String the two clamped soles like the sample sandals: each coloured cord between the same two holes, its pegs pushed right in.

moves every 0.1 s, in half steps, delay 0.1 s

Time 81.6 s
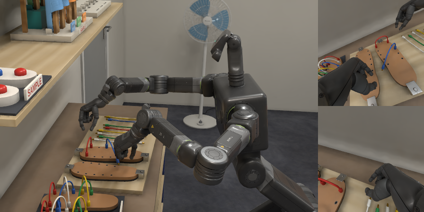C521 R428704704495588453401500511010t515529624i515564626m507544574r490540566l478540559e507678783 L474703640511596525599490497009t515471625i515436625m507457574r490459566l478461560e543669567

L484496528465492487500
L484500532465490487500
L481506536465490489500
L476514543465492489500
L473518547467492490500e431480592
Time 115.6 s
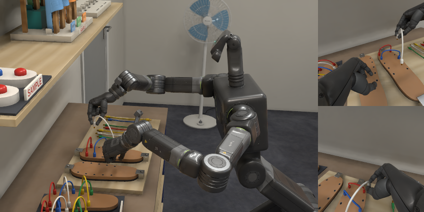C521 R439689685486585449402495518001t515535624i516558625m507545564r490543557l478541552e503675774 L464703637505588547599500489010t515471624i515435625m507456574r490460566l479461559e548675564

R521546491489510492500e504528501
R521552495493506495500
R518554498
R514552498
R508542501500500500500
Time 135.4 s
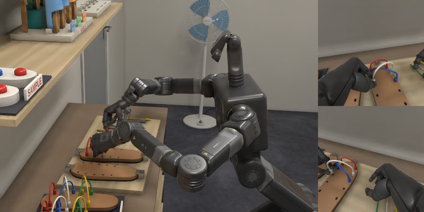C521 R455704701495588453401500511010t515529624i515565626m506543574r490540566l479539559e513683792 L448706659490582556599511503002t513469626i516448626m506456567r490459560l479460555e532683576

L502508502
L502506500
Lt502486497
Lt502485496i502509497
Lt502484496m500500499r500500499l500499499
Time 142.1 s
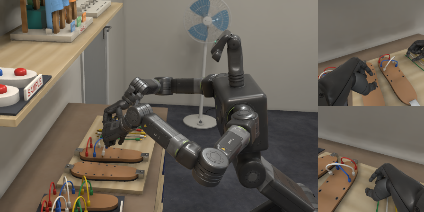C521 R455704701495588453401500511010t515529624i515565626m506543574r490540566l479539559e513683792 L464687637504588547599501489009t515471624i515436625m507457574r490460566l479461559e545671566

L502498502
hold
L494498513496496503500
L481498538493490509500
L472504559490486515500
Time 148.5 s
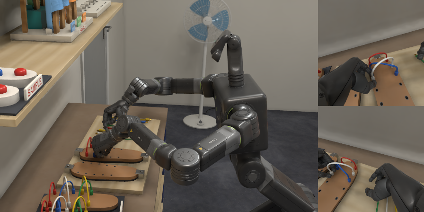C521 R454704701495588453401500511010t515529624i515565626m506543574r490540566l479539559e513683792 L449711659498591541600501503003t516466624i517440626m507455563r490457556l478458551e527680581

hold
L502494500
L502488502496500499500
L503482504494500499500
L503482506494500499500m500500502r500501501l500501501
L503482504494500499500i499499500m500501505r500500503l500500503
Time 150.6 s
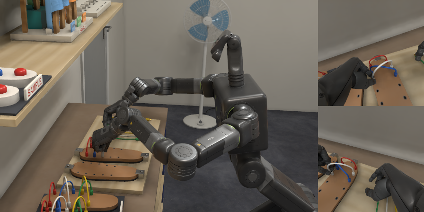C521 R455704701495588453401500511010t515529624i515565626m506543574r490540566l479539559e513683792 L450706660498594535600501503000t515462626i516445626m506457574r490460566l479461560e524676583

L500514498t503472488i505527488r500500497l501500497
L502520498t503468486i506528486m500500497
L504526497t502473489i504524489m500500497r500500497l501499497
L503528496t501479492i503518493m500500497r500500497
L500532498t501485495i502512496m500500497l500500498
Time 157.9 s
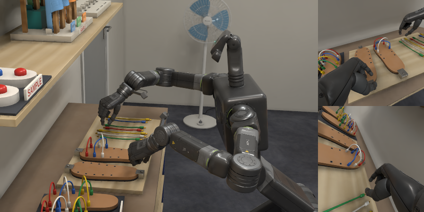C521 R449698708471596497432477430010t515529624i515565626m506543574r490540566l479539559e513673796 L488703633505588547599500490010t515471624i515436625m506457574r490460566l479461560e570671557

R497518510518472517500
R495518509520472517500e505496507
R494520511520472517500e505494507
R494516511520472517500
R496520512520472515500
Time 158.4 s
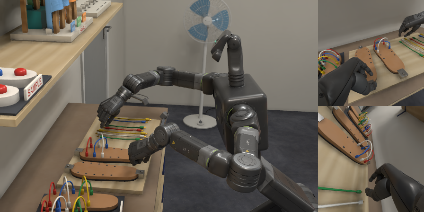C521 R446703711457590505456483412010t515529624i515565626m506543574r490540566l479539559e515672798 L488703633505588547599500490010t515471624i515436625m506457574r490460566l479461560e570670557

R494518511518472517500
R494518511518472517500
R496518512520474517500
R497516510518476515500
R497512510515480512500
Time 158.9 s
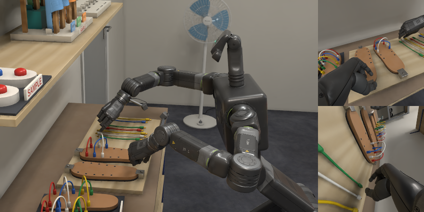C521 R444708713443582508481496402010t515529624i515565626m506543574r490540566l479539559e516672799 L488703633505588547599500490010t515471624i515436625m506457574r490460566l479461560e570670557

R499506506507488507500
hold
hold
R502498502
R502502502t500502500i500497500
R502518502500498500500t501504499i501496499
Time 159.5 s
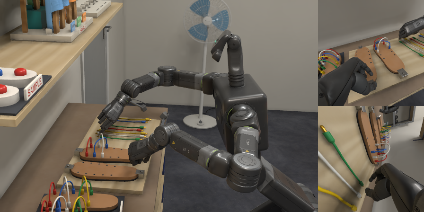C521 R444710714439579507488500401010t515529624i515565626m506543574r490540566l479539559e516673800 L488703633505588547599500490010t515471624i515436625m506457574r490460566l479461560e570670557

R502534502500496500500t500502500i500498500
R502538502t500503499i500497499
R502526502t501506499i501493499m500500498r500501498l500500498
R504512503t500499500i500499500m499500500r499500500l501500500
Rt500498501i500503501m500500501r500500501l500500501
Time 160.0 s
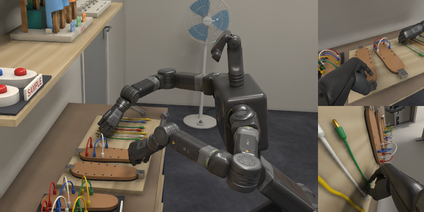C521 R444717714439579506490500401002t515534623i516559625m506544573r490540565l479539558e517676800 L488703633505588547599500490010t515471624i515436625m506457574r490460566l479461560e570670557

R502500502i499504501m500500501
Ri499504501
Rt500502500i500499500
Rt500505500i500496500
hold
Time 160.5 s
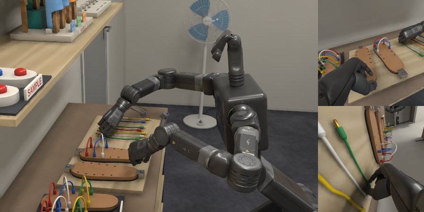C521 R444717715439579506490500401004t515532624i516560625m506543574r490540566l478539560e517676800 L488703633505588547599500490010t515471624i515436625m506457574r490460566l479461560e570670557

Rt500505500i500495500
Rt500502499i500497499
Rt501507498i501493498m500500498r500500498l500500498
Rt502511496i502489496m500500497r500500497l501500497
Rm500500497
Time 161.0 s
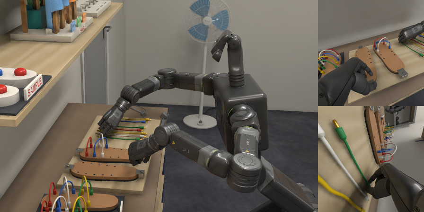C521 R444717714439579506490500400000t515535624i516558626m506544573r490540565l478539559e517676800 L488703633505588547599500490010t515471624i515436625m506457574r490460566l479461560e570670557

R502502502t501512496i502487495m500500497r500500497l501501497
Rt501511497i502488496m500500497r500500497
Rm500500497l500500498
Rm500500497r500500497l500500498
hold
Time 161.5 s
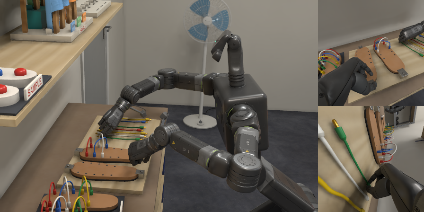C521 R444717714439579506490500400000t515536624i516558626m506544569r491540561l479540555e517676800 L488703633505588547599500490010t515471624i515436625m506457574r490460566l479461560e570670557

Rm500500497r500500497l500501498
R497500504
R483498504500500498500
R463494507501500496500m500500497r499501499l500501498
R440494508501500496500
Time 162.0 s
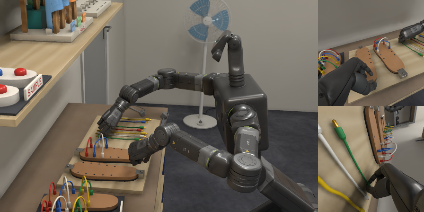C521 R442717715439579506490500400000t515536624i516557626m506544565r491540558l479541553e517676799 L488703633505588547599500490010t515471624i515436625m506457574r490460566l479461560e570670557

R428494506501500496500t501508498i501491497m500501498e473490462
R425494506499500496500t501505498i501494498m500501500r500502500
R424494508499500496500m500500502l500500501
R432502507t501507498r500501501
R443508506500500498500t501508498i501492498
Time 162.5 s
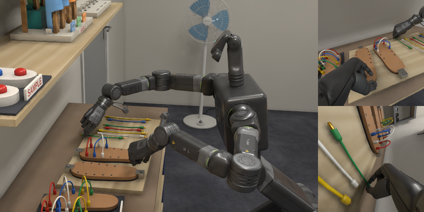C521 R422716717443582506490500400001t515535624i516557626m507545564r490542557l478541552e510675789 L488703633505588547599500490010t515471624i515436625m506457574r490460566l479461560e570670557

R459514507t501509497i501491497m500500499r500500499
R473516504t501505498i501494498r500500499
R490510503t501505499m500500501r500500501
Rt501506499l501499501
Ri501496499m500500502
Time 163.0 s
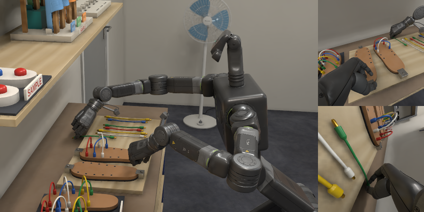C521 R414720717444583506490500400001t515535624i516557625m507544565r490542558l478541552e506678781 L488703633505588547599500490010t515471624i515436625m506457574r490460566l479461560e570670557

hold
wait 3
R502498502
hold
hold
Rt500503499i500497499
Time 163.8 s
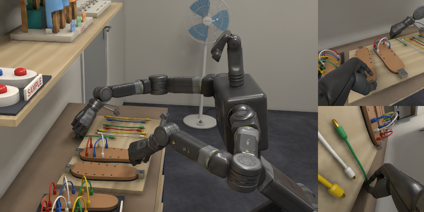C521 R414720717444582506490500400001t516536625i516558626m507544566r490542559l479540553e506678781 L488703633505588547599500490010t515471624i515436625m506457574r490460566l479461560e570670557

Rt500499500i500499500
Ri500501500
Rt500498500i500502500
Rt500498500i500503500
R502498502t500497500i500503500
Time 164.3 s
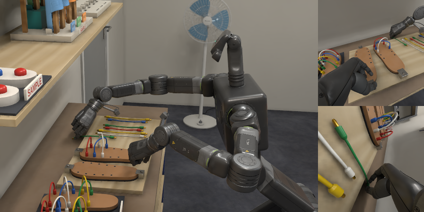C521 R414720718444582506490500400003t515534625i516559626m507545566r490542559l479540553e506678781 L488703633505588547599500490010t515471624i515436625m506457574r490460566l479461560e570670557

Ri499503500m500500502r500500502l500500502
Rm500501503l500499504
Rm500501504
Rm500500502r500500502l500499504
R502500502499500504500m500500502
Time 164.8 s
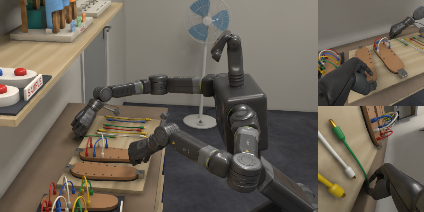C521 R414720718444582506490500400008t515531625i515563626m507545570r490542561l478539557e506678781 L488703633505588547599500490010t515471624i515436625m506457574r490460566l479461560e570670557

R504504501500500512500m500500502r500500502
R506508501502500518500r500500502l501500501
R508510501501500520500m499500502
R506506501500500516500e508502517
R504502501501500508500m500499501r500499501
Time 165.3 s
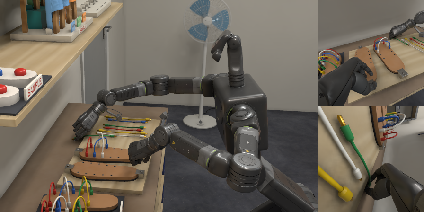C521 R415722718434575507490500400008t515531625i515563626m506545572r490542564l479539559e508680785 L488703633505588547599500490010t515471624i515436625m506457574r490460566l479461560e570670557

Rm500499501
Ri500500499r500499501
R502500502m500499501r500499501
hold
Rt501501499
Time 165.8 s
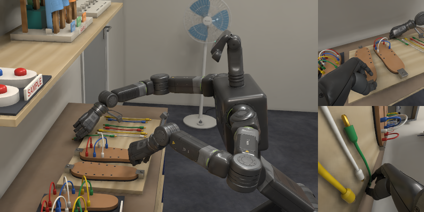C521 R415722717432573507490500400007t515531625i515562625m506544574r490541565l479539559e508679786 L488703633505588547599500490010t515471624i515436625m506457574r490460566l479461560e570670557

Rt501503499r500500501
Rt500506500i500497501
Rt500504500
Rt500504500i500496500
Rt500504500i501493500
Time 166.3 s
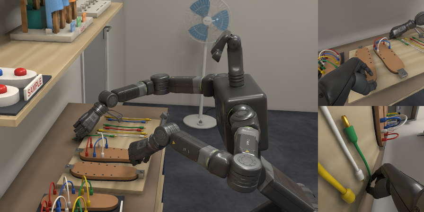C521 R415722717432573507490500400002t515535624i515561626m506543574r490540566l479539559e508679786 L488703633505588547599500490010t515471624i515436625m506457574r490460566l479461560e570670557

Rt501502500i501495499
Rt501507498i502490497m500500498r500500498l500500499 L502498502
Rt502514495i503485494m500500497r500500497l500500497
Rt502516494i503484494m500500497
Rt501516494i503482493m500500497r500500497
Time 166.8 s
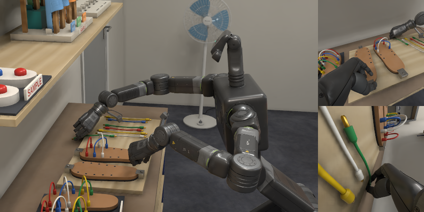C521 R415722717432573507490500400000t515537624i516559626m506544572r490540564l479539557e508679786 L488703633505588547599500490010t515471624i515436625m506457574r490460566l479461560e570670557

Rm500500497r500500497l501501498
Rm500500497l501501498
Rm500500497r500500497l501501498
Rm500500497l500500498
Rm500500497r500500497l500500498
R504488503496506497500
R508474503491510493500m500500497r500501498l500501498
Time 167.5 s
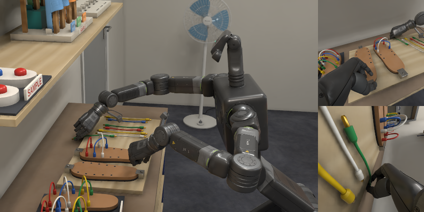C521 R415722717432573507490500400000t515537624i516559626m506544566r491540559l479540553e508679786 L488703633505588547599500490010t515471624i515436625m506457574r490460566l479461560e570670557

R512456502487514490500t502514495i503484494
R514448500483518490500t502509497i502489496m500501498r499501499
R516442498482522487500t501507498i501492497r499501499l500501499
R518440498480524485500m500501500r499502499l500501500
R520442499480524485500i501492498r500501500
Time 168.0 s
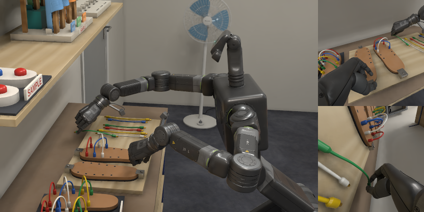C521 R418712717440580506476490404000t515536624i516558626m507545563r490541557l478541551e509675789 L488703633505588547599500490010t515471624i515436625m506457574r490460566l479461560e570670557

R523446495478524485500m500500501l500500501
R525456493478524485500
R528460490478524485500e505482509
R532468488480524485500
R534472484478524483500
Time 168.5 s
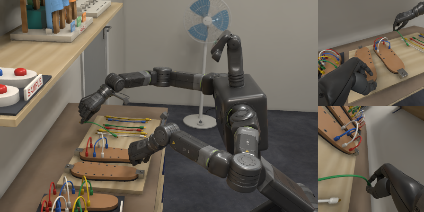C521 R424700715452588502454476415001t515536624i516558626m507545564r490542557l478542552e510670792 L488703633505588547599500490010t515471624i515436625m506457574r490460566l479461560e570670557

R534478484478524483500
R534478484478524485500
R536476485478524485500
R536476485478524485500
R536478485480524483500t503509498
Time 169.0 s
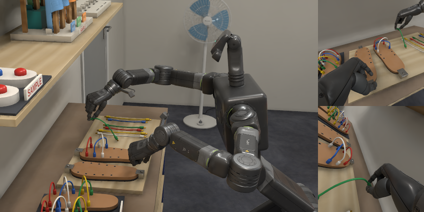C521 R433694710464593493433469432001t515536624i516558626m507545564r490542557l478542552e512669793 L488703633505588547599500490010t515471624i515436625m506457574r490460566l479461560e570670557

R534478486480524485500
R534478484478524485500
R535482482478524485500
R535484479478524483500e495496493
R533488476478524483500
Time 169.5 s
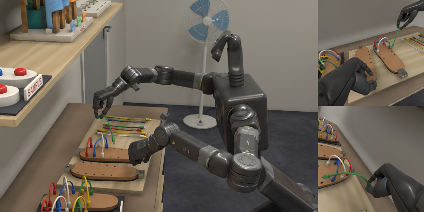C521 R442689705474595481416468455001t516536625i516558626m507545564r490542557l478542552e512669793 L488703633505588547599500490010t515471624i515436625m506457574r490460566l479461560e570670557

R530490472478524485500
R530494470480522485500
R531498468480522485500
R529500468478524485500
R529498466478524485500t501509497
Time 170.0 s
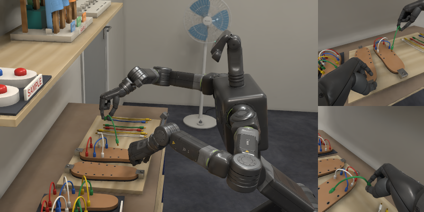C521 R450687697482593468405475480001t516536625i516558626m507545564r490542557l478542552e509670790 L488703633505588547599500490010t515471624i515436625m506457574r490460566l479461560e570670557

R529498468478524483500
R531498466478524483500
R529500468480524485500
R531502468480524485500e488508470
R530506470480522485500e490508472
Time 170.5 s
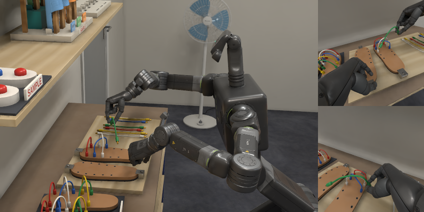C521 R457687687486587453401487506000t516536625i516558626m507545564r490542557l478542552e506674782 L488703633505588547599500490010t515471624i515436625m506457574r490460566l479461560e570670557

R532516474482520487500
R533528478485516490500
R531542482489510492500
R526550489493508495500
R521554495
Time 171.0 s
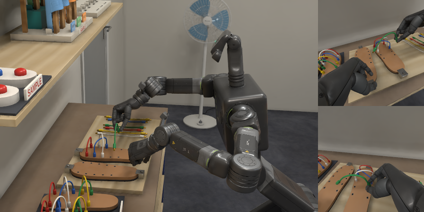C521 R465693679486581443403499523000t516536625i516558626m507545564r490542557l478542552e504679777 L488703633505588547599500490010t515471624i515436625m506457574r490460566l479461560e570670557

R518552498
R512544502e507522505
R506534503e505514505
R502518502
hold
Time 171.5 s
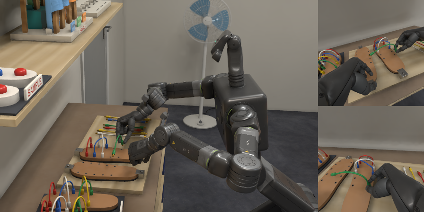C521 R468706678486580442403500525000t516536625i516558626m507545564r490542557l478542552e506687777 L488703633505588547599500490010t515471624i515436625m506457574r490460566l479461560e570670557

hold
hold
hold
hold
R502498500
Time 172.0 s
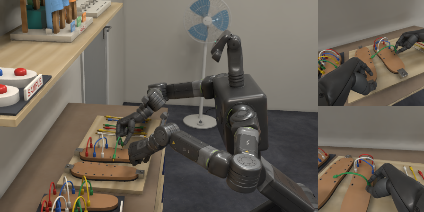C521 R468707678486580442403500524000t516536625i516558626m507545564r490542557l478542552e506687777 L488703633505588547599500490010t515471624i515436625m506457574r490460566l479461560e570671557

R497500496
R493502491
hold
R500500498
hold
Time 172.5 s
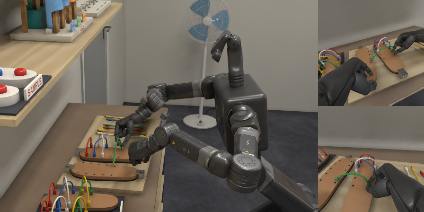C521 R467708677486580442403500525000t516536625i516558626m507545564r490542557l478542552e506687776 L488703633505588547599500490010t515471624i515436625m506457574r490460566l479461560e570671557

hold
hold
hold
hold
R502498502
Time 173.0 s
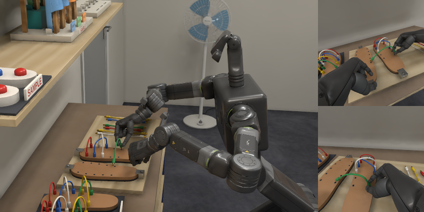C521 R467708677486580442403500525000t516536625i516558626m507545564r490542557l478542552e506688775 L488703633505588547599500490010t515471624i515436625m506457574r490460566l479461560e570671557

R502500502
R502504502t500508497
R502508502
R502510502
R502508502
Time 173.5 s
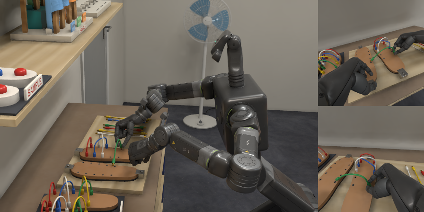C521 R467709677486580442403500524001t515536624i516558626m507545564r490542557l478542552e506688776 L488703633505588547599500490010t515471624i515436625m506457574r490460566l479461560e570671557

hold
Rt500510497i501490497
Rt500511497i501489496m500500499l501500499
Rt501513496i502487495r500501499
R501502504t501514495i503486495l500500499
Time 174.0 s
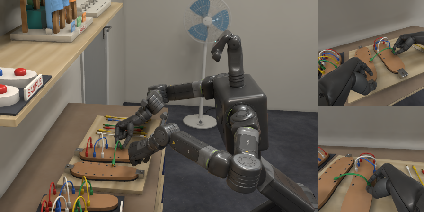C521 R467710677486580442403500524000t516536624i516558626m507545564r490542557l478542552e506689776 L488703633505588547599500490010t515471624i515436625m506457574r490460566l479461560e570671557

Rt501517494i503484494
R503502508t502526489i504475489
R506502513t502531486i504470485
R506504515i505470485
R507510511
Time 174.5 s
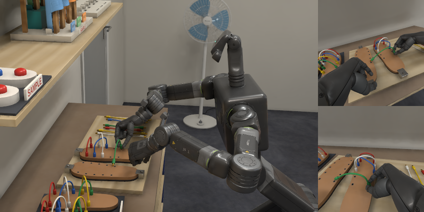C521 R467710677486580442403500524000t516538624i517558626m507545563r490543556l478542551e506689777 L488703633505588547599500490010t515471624i515436625m506457574r490460566l479461560e569671557

R505514509
R507520507
R505522507
R505524509503500496500
Rt500529486i505469484
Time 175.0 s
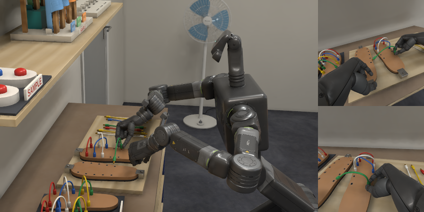C521 R468710678485579441403499524000t518538624i516558626m507545563r490543556l478542551e507690778 L488703633505588547599500490010t515471624i515436625m506457574r490460566l479461560e569671557

R507516507
R509514505
R510514503
R508514501
R506514501
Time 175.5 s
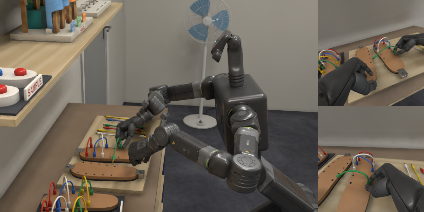C521 R468711679485579441403500525000t520539624i517559626m507545563r490543556l478542551e508691778 L488703633505588547599500490010t515471624i515436625m506457574r490460566l479461560e569671557

R504510501
R502504500
R500504502
R502504502
hold
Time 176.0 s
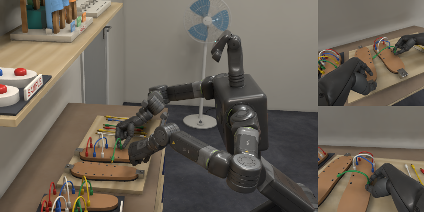C521 R468711679485580442403500524000t519539624i517559626m507545563r490543556l478542551e507690778 L488703633505588547599500490010t515471624i515436625m506457574r490460566l479461560e569671557

hold
hold
hold
hold
Rt499518493i503480492
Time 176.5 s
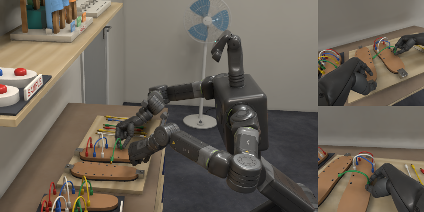C521 R468711679485580442403500524000t519539624i517559626m507545563r490543556l478542551e507690778 L488703633505588547599500490010t515471624i515436625m506457574r490460566l479461560e569671557

Rt500503499i501496499
Rt500499500i499501500
Rt499499500i498501500
Rt499498500i499502500
Rt499498500
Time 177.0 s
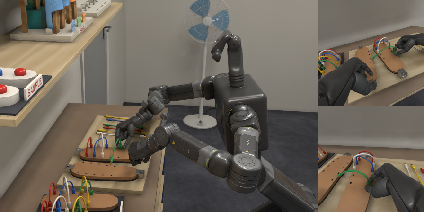C521 R468712679486580442403501524002t520536624i517561626m507545563r490543556l478542551e507691778 L488703633505588547599500490010t515471624i515436625m506457574r490460566l479461560e569671557

Rt499497499i499504499
hold
Rt500499500
Ri499503500
R500494500504500499500
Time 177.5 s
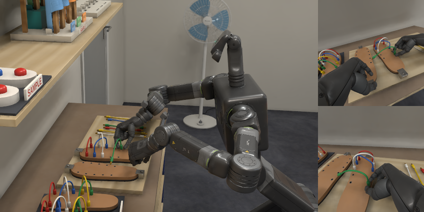C521 R468712679486580442403501524006t518533624i516564625m507545563r490543556l478542551e507691778 L488703633505588547599500490010t515471624i515436625m506457574r490460566l479461560e570671557

R500488498512500498500e487472480
R501482496521500495500t499499500i500499500m500499502r500499502l500499501
R503478494525500495500t498499500i500497500m500499506r500498503l501499504
R503480494527500494500t497498500m500498507r500497505l501497504
R501480494527500494500m500500504r500499506l501499505
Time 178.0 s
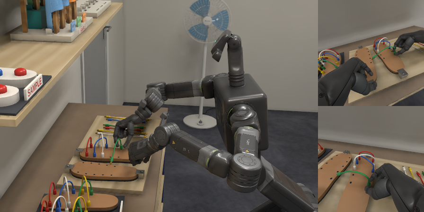C521 R468710678489587453403501525006t518533624i516565625m507544565r490542558l478541552e504684772 L488703633505588547599500490010t515471624i515436625m506457574r490460566l479461560e570670557

R501482496523500495500m500500502
Ri500499500m500500502r500500504l500500503
Rt499500500
Rm500500502r500500502l500500502
Rm500500502r500500501
